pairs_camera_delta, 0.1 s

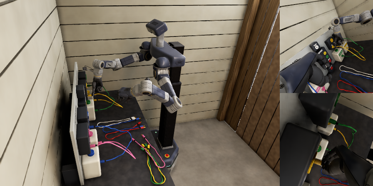R -357 11 1515, -12 95 -29, -8 28 96, 0, tips 14 38 125, 24 53 126, 6 52 125, -9 40 59, -21 40 53. L -105 44 1260, -23 66 72, 87 47 -16, 23, tips 15 -28 124, 24 -66 125, 6 -66 125, -9 -40 66, -21 -39 59. Base. Camera 1014, 2 -86 -51

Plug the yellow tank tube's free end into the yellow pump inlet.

R: position x=-21 y=+1 z=-1 rotation rx=+0.0 ry=+0.1 rz=+0.9 thumb thumb_x=+7 thumb_y=+45 thumb_z=-27 index index_x=-7 index_y=-24 index_z=-12 middle middle_x=-2 middle_y=-22 middle_z=-14 ring ring_x=+0 ring_y=+1 ring_z=-1 little little_x=+0 little_y=+1 little_z=-1 | L: position x=-1 y=+1 z=+0 rotation rx=+0.0 ry=+0.1 rz=-0.1 grip=+1 thumb thumb_x=+0 thumb_y=+0 thumb_z=+0 index index_x=+0 index_y=+0 index_z=+0 middle middle_x=+0 middle_y=+0 middle_z=+0 ring ring_x=+0 ring_y=+0 ring_z=+0 little little_x=+0 little_y=+0 little_z=-1
